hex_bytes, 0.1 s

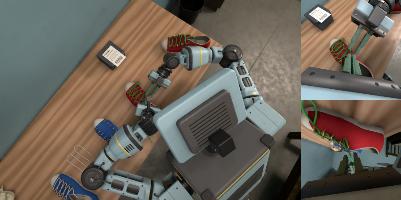R 5 1057 230, -52 44 -73, 85 31 -42, 18. L -5 1029 190, -4 78 63, 97 19 -18, 3. Base. Camera 1175, 1 98 19, 100 -1 0

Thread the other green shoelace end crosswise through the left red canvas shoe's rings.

7F97FC80F7E480E7E5E07800800800800800800FFF800800800
